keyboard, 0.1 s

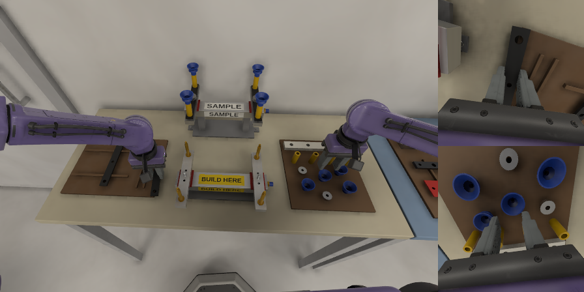R 347 550 349, 0 100 0, -100 0 4, 38. L -207 594 339, 0 100 0, -100 0 -6, 23. Base. Camera 1464, 0 79 61, 100 0 0

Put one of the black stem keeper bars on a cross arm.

L> r7 x23
